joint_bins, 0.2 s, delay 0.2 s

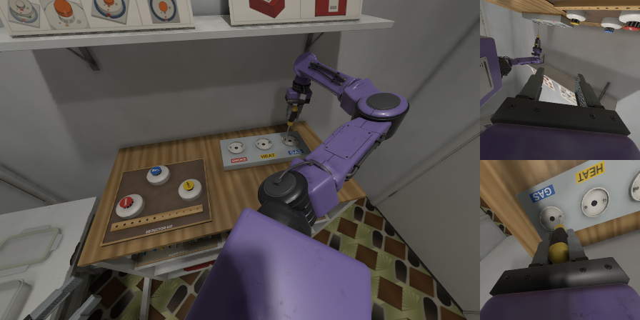R joints 60 125 109 77 -38 -106 50, 168 -759 216, 0 0 -100, 88 48 0, 30. L joints 79 74 76 122 14 -47 -103, 396 81 194, 0 -100 -6, 100 0 -1, 60. Torso joints 803. Base. Head -62 49. Camera 86 -70 646, 30 -58 -76, -89 -46 0

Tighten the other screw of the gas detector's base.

152 124 123 128 120 112 55 56 128 128 128 128 128 128 128 164 128 128 128 128 128 128
